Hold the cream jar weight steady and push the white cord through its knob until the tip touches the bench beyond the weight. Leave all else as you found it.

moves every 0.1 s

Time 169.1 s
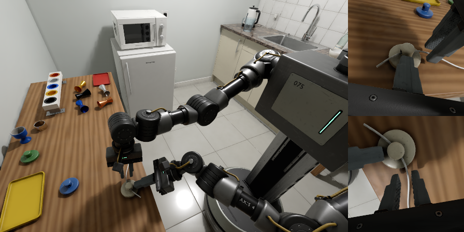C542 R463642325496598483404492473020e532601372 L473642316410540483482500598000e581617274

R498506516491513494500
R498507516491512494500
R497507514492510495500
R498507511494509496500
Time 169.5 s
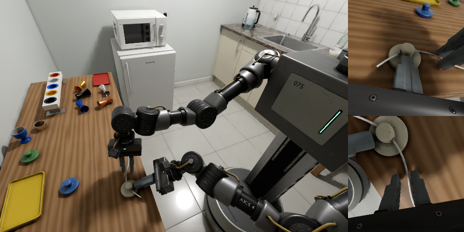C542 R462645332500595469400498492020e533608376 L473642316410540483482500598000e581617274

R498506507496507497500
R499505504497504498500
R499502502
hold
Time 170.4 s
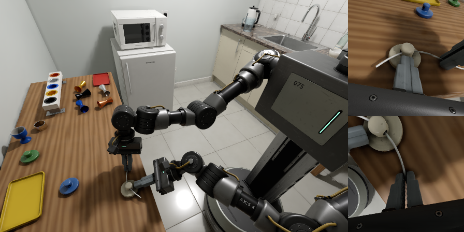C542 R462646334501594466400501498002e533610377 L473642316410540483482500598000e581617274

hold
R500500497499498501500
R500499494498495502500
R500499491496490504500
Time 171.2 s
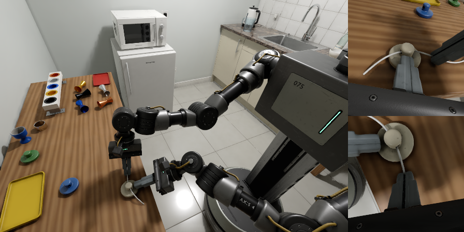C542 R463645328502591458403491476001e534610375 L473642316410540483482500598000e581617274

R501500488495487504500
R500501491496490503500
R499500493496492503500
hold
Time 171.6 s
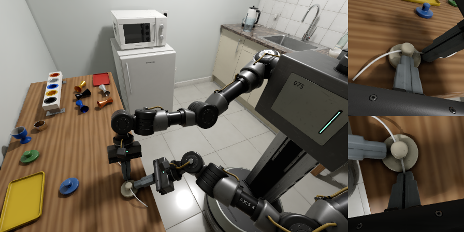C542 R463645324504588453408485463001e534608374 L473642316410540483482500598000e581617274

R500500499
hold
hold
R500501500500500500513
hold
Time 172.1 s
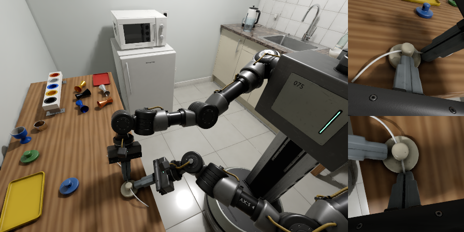C542 R463645323504588452410483461006e534608374 L473642316410540483482500598000e581617274

hold
hold
R499500500
R499496502
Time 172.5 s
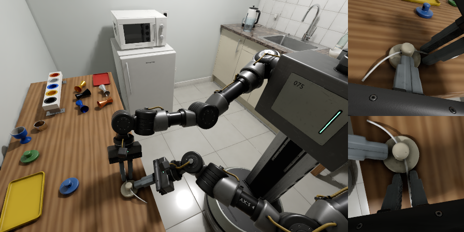C542 R463645323504588452410483461014e534608374 L473642316410540483482500598000e581617274

R499491505501499500525 L500503499
R500488505505497503500 L501497500
R502486502510494506500 L504490500
R504488498513492508500 L515482503
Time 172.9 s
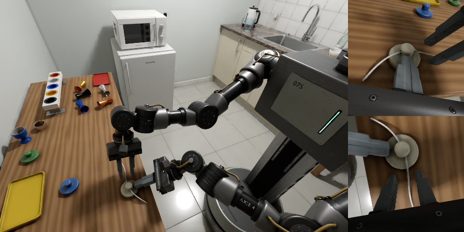C542 R463641325502591458412482456037e534607373 L473641316410541483482500598000e581617273

R506492495515492509500 L529480505
R506496493516492510500 L538482508
R505497492515491510500 L539484507500500500540
R505498492515491509500 L536487507
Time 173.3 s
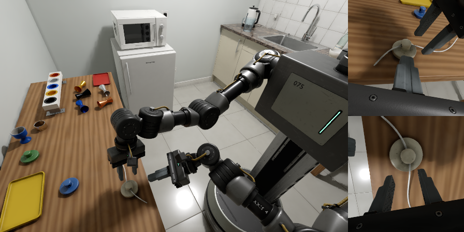C542 R465638322493598479421482442039e534605372 L487633318410541484482500598000e584617266

R505498492515491509500 L531490506
R505497492515491509500 L525493505
R504496492515492509500 L518494504
R504498491515492509500e501486493 L510497503
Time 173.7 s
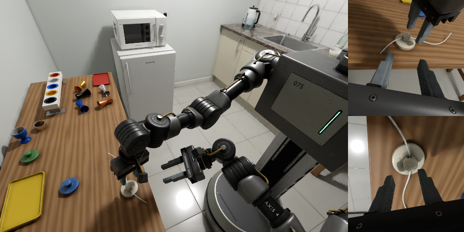C542 R467637319484599496430486430039e534601369 L497630320410541484482500598040e586617263

R504498491515491510500
R504499492515491510500
R503499492515491509500 L500500500
R501503493513492508500
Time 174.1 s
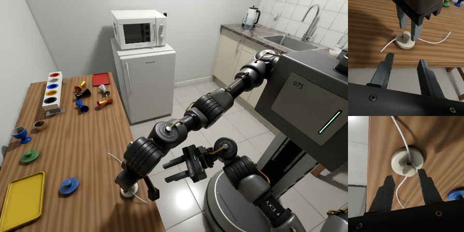C542 R469637315468593517442495419039e536596365 L498630321410541483482500598040e586617263

R498508495512493507500
R496512499507496505500
R494512502503498502500
R496509503
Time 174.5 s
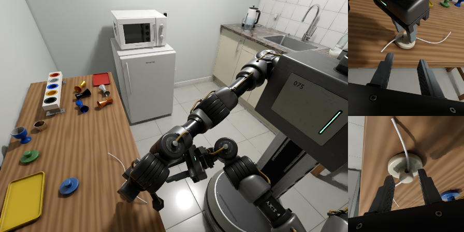C542 R468640314460588525447500415039e538592361 L498630320410541483482500598040e586617263

R498503501
hold
R501500500500500500493
hold
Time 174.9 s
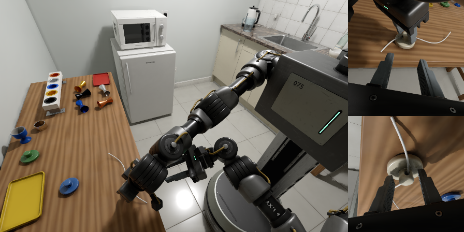C542 R467642315460588525447501415039e538592361 L498630320410541484482500598040e586617263

hold
R500500500500500500493
R500500500500500500493
R500499500500500500493
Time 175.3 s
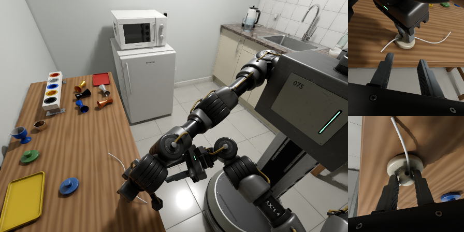C542 R467642315460588525447501415025e538592361 L498630321410541483482500598040e586617263

R500500500500500500493
hold
hold
R500500500500500500493
R500500500500500500504
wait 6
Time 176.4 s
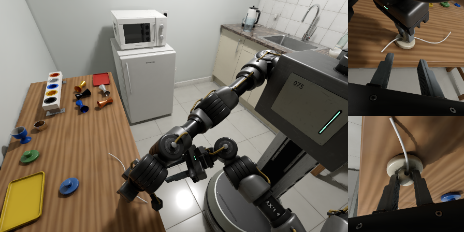C542 R467642315460588526447501415023e538591361 L498630321410541483482500598040e586617263

R501499500
hold
hold
hold
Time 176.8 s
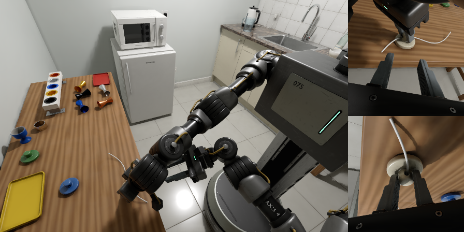C542 R467642315461588526447501415023e538592361 L498630321410541483482500598040e586617263

R497498505499499501500
R492496512499497501500
R483497525499494500500
R475498535499491500500
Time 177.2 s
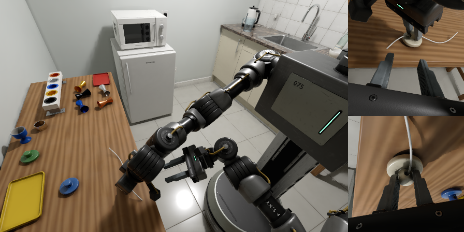C542 R462641322458588522453500412023e535599368 L498630320410541484482500598040e586617263

R472500541500489500500
R472500541500489500500
R473499540500489500500
R474499540500489500500
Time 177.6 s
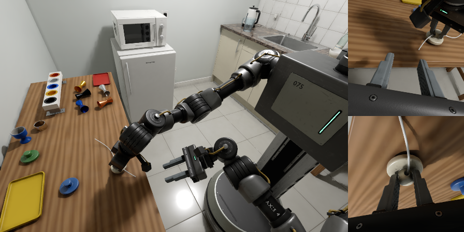C542 R452641336456588516465499406023e528607383 L498630321410541484482500598040e586617263

R475500541500489500500e488507532
R475500541500490500500e489504530
R476499541500490500500
R477499541500489500500
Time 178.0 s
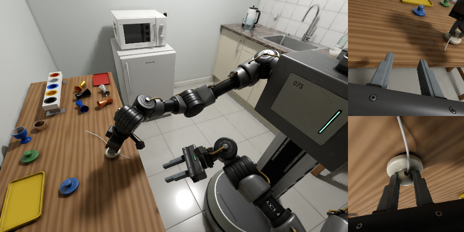C542 R442641353454588509480499402023e524610395 L498630321410541484482500598040e586617263

R477499543500489500500
R477500543500489500500
R478500543500489500500
R478499541500490500500
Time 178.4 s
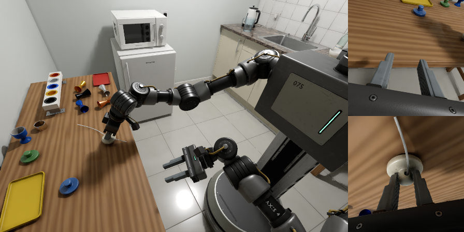C542 R432641373453589500498499400023e521610407 L498630321410541484482500598040e586617263

R482499534500492501500
R485499527500495501500
R489500520
R490499516
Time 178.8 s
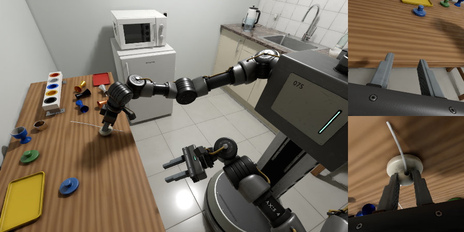C542 R426641383453588497504499400023e518607414 L498630321410541483482500598040e586617263

R492500513
R493500512
R495500510500500500500
R497500507
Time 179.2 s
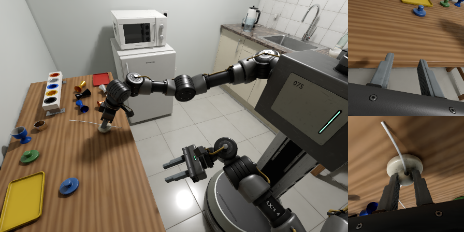C542 R423642388453588498504499400023e517604416 L498630321410541483482500598040e586617263

R498500503
hold
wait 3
R500500500500500500516
hold
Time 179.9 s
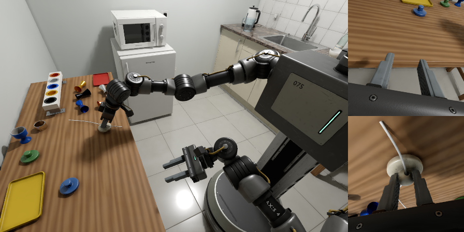C542 R423642388453588498504500400023e517604417 L498630321410541483482500598040e586617263

hold
hold
R501499500e500499503
R505493500499500503500e502507505
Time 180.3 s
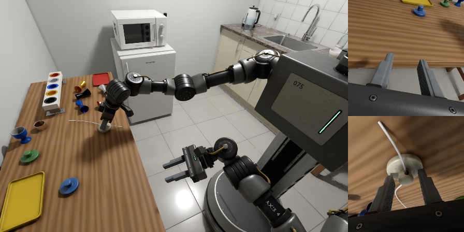C542 R423642388453588498504499400039e517603417 L498630321410541483482500598040e586617263

R509484501499500505500e506517507
R516474502499500507500e509525504
R520468502498500508500
R519471503499500507500
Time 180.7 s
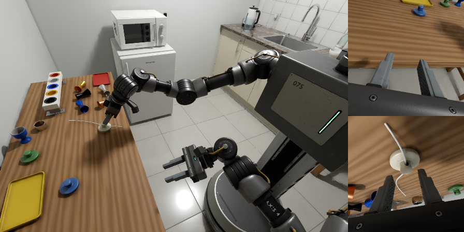C542 R427634389446584496504498400039e520612418 L498630321410541483482500598040e586617263

R514479503499500504500
R508489501500500502500
R503497500
hold
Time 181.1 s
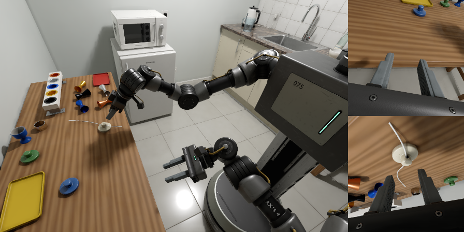C542 R432627390441581495505498400039e522616416 L498630321410541484482500598040e586617263

hold
hold
R496505499500500497500
R492511498501500495500
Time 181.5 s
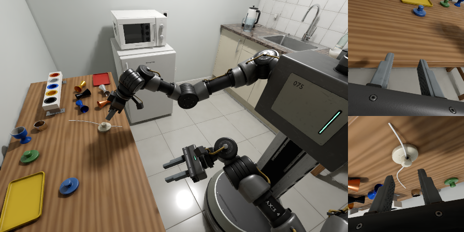C542 R431628389443582496505498400039e522615416 L498630321410541484482500598040e586617263

R486519498502500492500
R484523497502499491500
R484524498501500492500
R488521498
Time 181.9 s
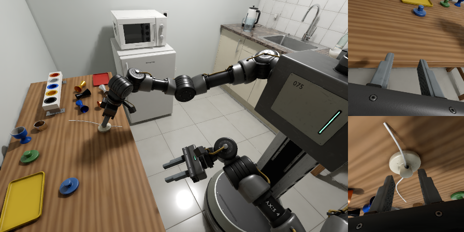C542 R425637388453588497504500400039e518605417 L498630321410541483482500598040e586617263

R491516499500500499500
R494512500
R496505500
hold
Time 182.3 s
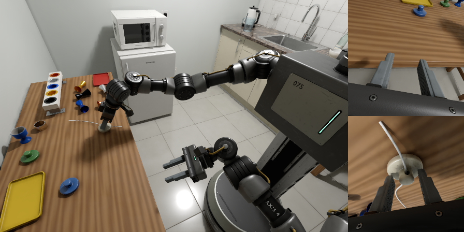C542 R423641389453588497505500400039e517603417 L498630321410541483482500598040e586617263

R500499500
R501500500500500500495
hold
R500500500500500500495
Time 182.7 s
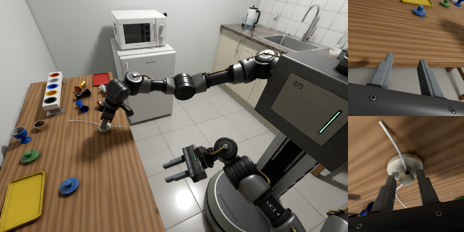C542 R423641389453588497505500400034e517603417 L498630321410541483482500598040e586617263

hold
R500500500500500500495
hold
R500500500500500500495
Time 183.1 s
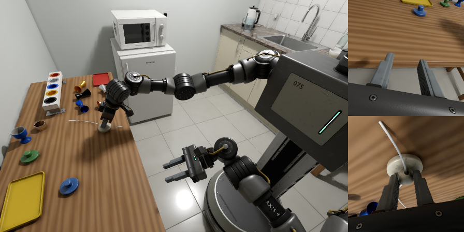C542 R423642388453588497505500400024e517603417 L498630321410541483482500598040e586617263

hold
R500499500500500500495
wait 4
R501499500
hold
hold
hold
R500499502
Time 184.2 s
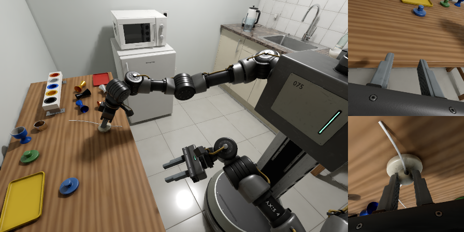C542 R423642389453588497505500400023e517603417 L498630321410541483482500598040e586617263

R499499504
R498499506500501500500
R498500506
R499500504501501501500
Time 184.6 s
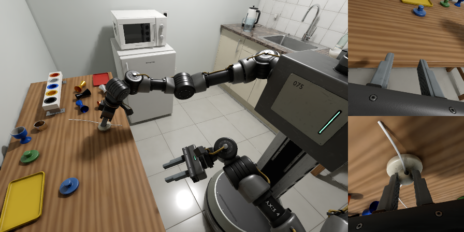C542 R422641391454589498504500400023e516602418 L498630321410541483482500598040e586617263

R500500503
hold
hold
hold
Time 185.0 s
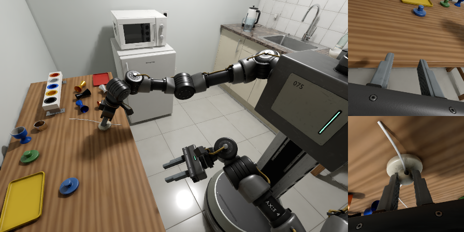C542 R422642391453588499503500400023e517603418 L498630321410541483482500598040e586617263

R500500500500501500516
hold
R500500500500500500500
hold
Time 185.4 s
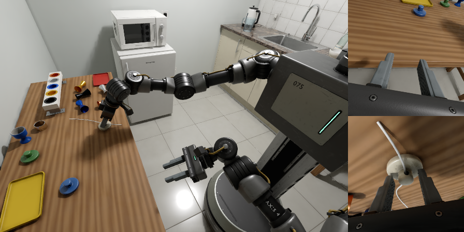C542 R422642391453588499503500400039e517603418 L498630321410541483482500598040e586617263

R503495500
R508486500
R518478501
R529474504
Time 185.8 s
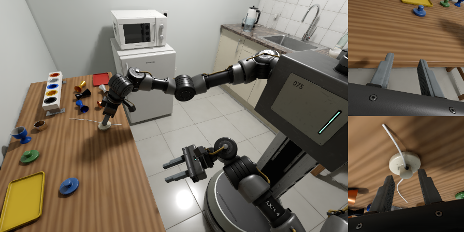C542 R427635392453588499503500400039e517605418 L498630321410541483482500598040e586617263

R538474507
R541475510
R538481511e519523457
R531487509e518518464
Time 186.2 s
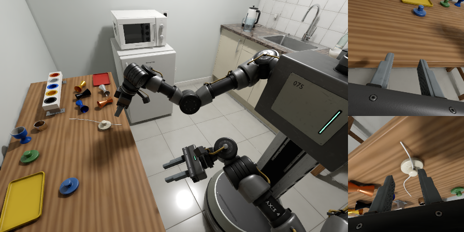C542 R442626395452588498503499400039e524616406 L498630320410541483482500598040e586617263

R521493506e512512478
R510498503
hold
R500500500
